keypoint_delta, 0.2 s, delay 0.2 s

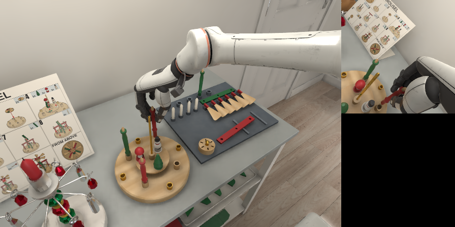R -49 484 505, 0 100 0, -89 0 45, 4, tips 21 54 176, 34 81 178, 9 77 178, -15 61 79, -31 60 72. Base. Camera 644, 1 68 73, 100 -1 0

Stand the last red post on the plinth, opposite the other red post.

R505501497493500504501500500t501508497i499495498m500498499r500501500l501499500 B500500500
